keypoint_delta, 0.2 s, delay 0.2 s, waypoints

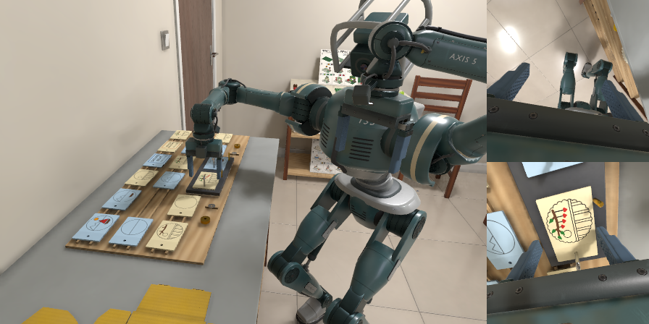R -117 504 948, 0 100 -1, 99 0 -14, 84. L 244 252 566, 0 100 0, -59 0 81, 110. Base. Camera 560, 1 43 90, 100 -2 0

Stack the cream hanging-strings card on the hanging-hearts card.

R445492577500499501500499500 L500500500 B500500500
